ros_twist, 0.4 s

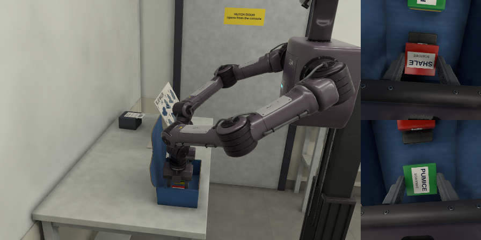R 506 -53 39, 0 21 -98, 100 0 0, 55. L 507 61 39, -1 -21 -98, -100 1 0, 55. Base. Camera 412 1073 742, 9 -93 -37, -99 -11 3

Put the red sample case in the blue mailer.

right_twist: {linear: {x: 0.000, y: 0.001, z: -0.016}, angular: {x: 0.00, y: 0.01, z: 0.00}}
right_gripper: {position: 0.068}
left_twist: {linear: {x: -0.001, y: -0.002, z: -0.017}, angular: {x: 0.00, y: 0.01, z: 0.00}}
left_gripper: {position: 0.068}
cmd_vel: {linear: {x: 0.000, y: 0.000}, angular: {z: 0.000}}
